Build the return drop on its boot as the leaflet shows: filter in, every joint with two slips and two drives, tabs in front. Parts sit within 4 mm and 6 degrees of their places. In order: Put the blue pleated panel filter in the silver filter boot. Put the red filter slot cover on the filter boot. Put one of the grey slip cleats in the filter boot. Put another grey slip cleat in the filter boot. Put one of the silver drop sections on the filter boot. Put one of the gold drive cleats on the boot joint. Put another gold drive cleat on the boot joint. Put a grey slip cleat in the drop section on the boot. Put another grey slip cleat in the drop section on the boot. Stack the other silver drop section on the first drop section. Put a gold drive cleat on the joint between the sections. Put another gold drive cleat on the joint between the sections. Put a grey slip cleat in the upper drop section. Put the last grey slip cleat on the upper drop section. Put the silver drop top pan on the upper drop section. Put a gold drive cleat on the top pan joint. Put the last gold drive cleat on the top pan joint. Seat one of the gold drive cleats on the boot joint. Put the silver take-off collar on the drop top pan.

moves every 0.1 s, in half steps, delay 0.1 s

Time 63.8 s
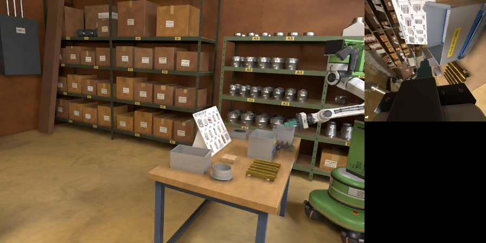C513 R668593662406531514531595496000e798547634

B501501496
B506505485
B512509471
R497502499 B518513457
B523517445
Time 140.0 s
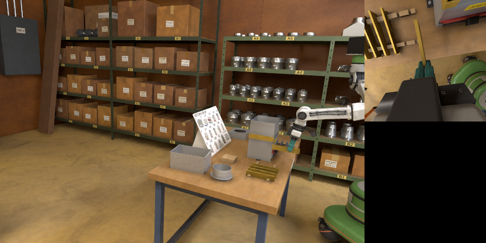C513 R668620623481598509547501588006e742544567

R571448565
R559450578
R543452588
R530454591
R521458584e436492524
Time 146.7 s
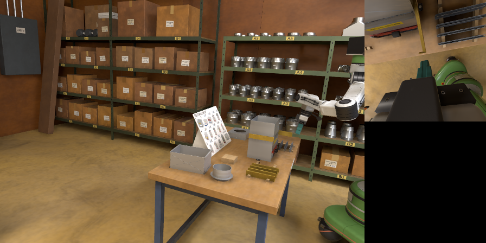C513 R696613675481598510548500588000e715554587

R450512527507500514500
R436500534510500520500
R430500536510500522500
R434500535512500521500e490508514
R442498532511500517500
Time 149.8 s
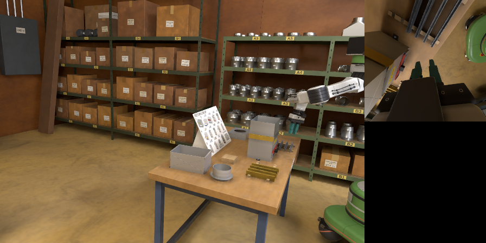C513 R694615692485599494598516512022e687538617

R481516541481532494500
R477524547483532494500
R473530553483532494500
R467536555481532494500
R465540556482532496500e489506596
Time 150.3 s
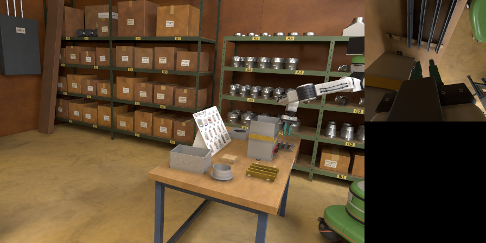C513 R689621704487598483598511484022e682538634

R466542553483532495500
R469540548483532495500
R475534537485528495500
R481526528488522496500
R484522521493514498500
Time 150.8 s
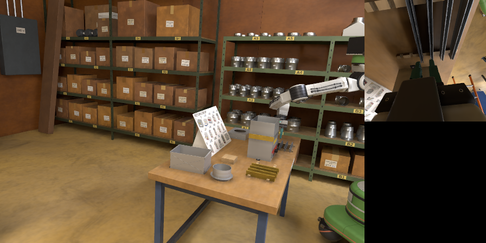C513 R680632716485594471589500455022e681542659

R491518516
R495510508
hold
R500500500
hold
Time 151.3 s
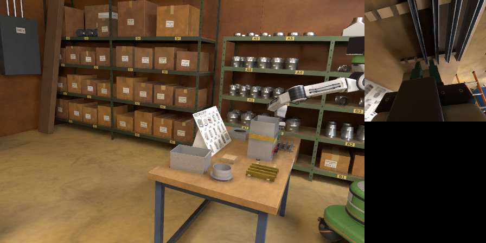C513 R679635719484594470588500453022e682543662

hold
hold
R500516500
R502534499
R502546499
R502546499e509522512
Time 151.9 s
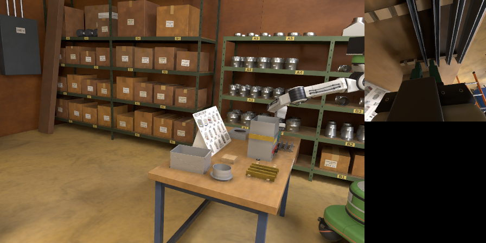C513 R679639719484594470588500453022e683547663

R500538500
R500528500
R502516499
hold
R500500500
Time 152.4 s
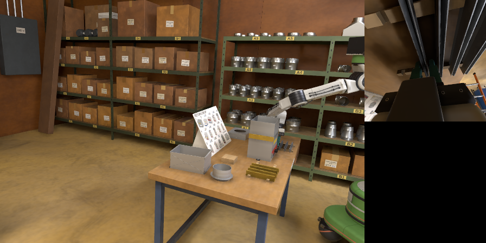C513 R679647718484594470588500453022e685550664

R500500500500500500478
hold
hold
R500498500
hold
hold
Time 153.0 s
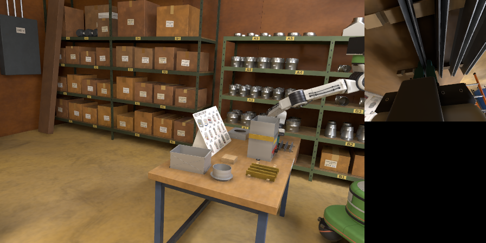C513 R679647718484594470588500453009e685551664

hold
hold
R500476500
R500452500
R498430501
R496418501e484448491
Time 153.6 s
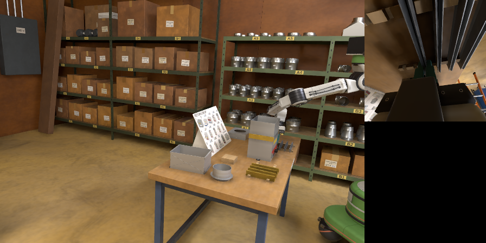C513 R679639718484594470588500453009e683546662

R489404504
R482396504498500501500
R479392506
R479392506e489432493
R476392505
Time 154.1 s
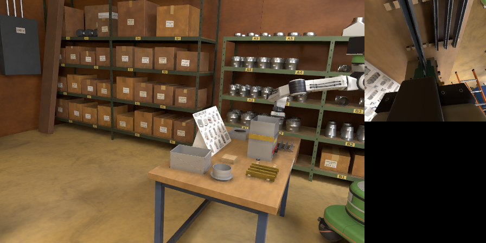C513 R675615720484594470588500453009e680533660

R474392503
R470394498
R464398490e499438481
R451408478e501438474
R439422463
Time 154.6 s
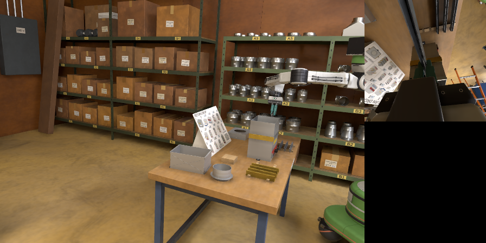C513 R665585718484594470588500453009e678513655

R431442447
R425462436
R420478429e505486445
R423492424e506492447
R424502422e507494450
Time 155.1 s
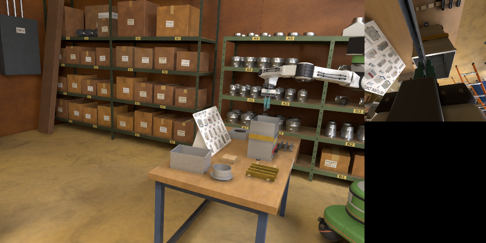C513 R646576701484594470588500453009e679508641

R424508422
R425512423
R427516425
R438518436
R450516446e504506482
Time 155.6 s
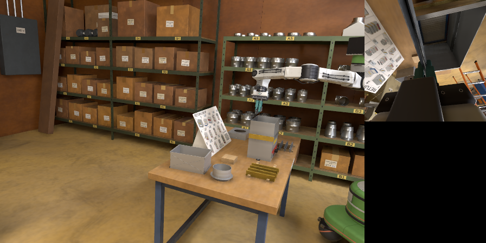C513 R626579682484594470588500453009e681511632

R467512463
R481508477
R490506491
R497504497
hold
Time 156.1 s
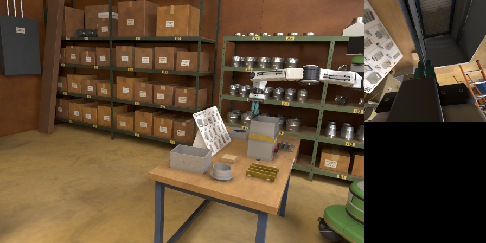C513 R621582676484594470588500453009e681512630

R500500500
hold
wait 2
R500516500499500498500
R499532498
R497536499499500498500
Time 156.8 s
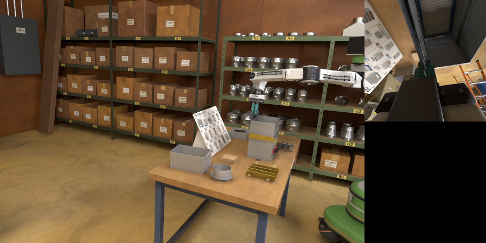C513 R621583676484594469588500453009e681513630

R500528500
R501518502
hold
hold
R500500500500500500513
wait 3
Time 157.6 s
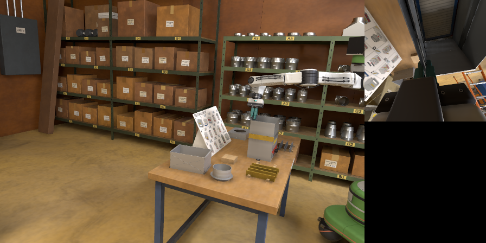C513 R621589676485594469588499453009e680517631

hold
hold
hold
hold
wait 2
R502478499
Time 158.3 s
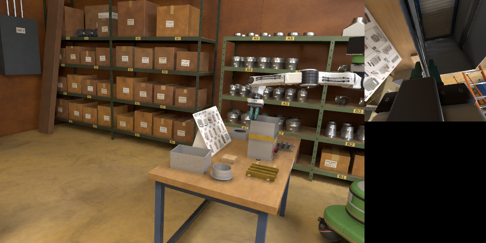C513 R621590676485594469588499453022e680517631

R502460499
R506456504
R516466513e501474502
R535470530
R553472546
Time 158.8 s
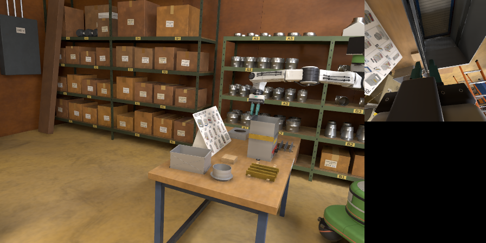C513 R623581678485594469588499453022e681511631

R569478560
R577480565e497486520
R583486567e496488525
R583494569e495488534
R584506565
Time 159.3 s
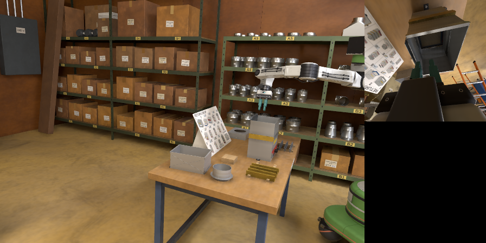C513 R642576694484594469588499453022e680507637

R585518562
R581538553502500499500
R574558545
R566576533e495540532
R558586523500500500500
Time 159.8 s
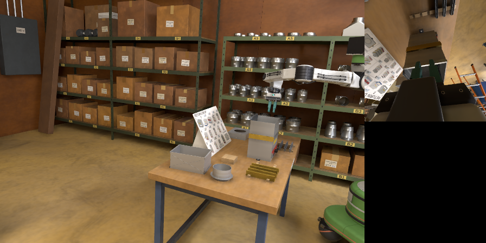C513 R663586708484594470588499453022e678515646

R551592515
R545594513
R545596511e503556525
R545596511
R545594511
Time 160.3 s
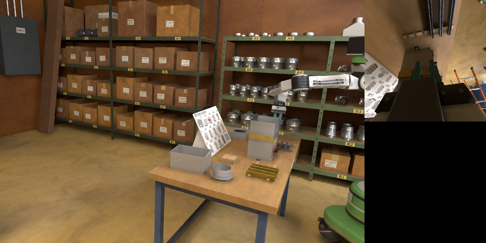C513 R675608711484594469588499453022e678527651

R542592510
R535580508501500502500
R529564509e510538520
R521546505e506524517
R511530502
